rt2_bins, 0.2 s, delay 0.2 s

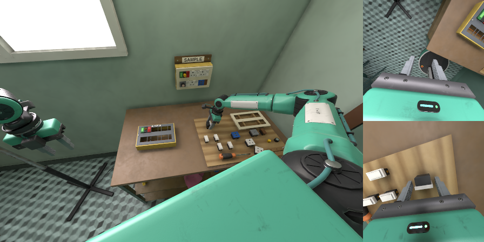R 553 -445 42, 6 18 -98, 93 -36 -1, 60. L 497 277 317, 0 1 -100, -1 -100 -1, 48. Base. Head -24 49. Camera 127 -32 713, 60 -27 -75, -41 -91 0

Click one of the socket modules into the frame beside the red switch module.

0 127 126 129 153 119 128 116 128 128 128 128 128 128 143 128 128 128 128 128
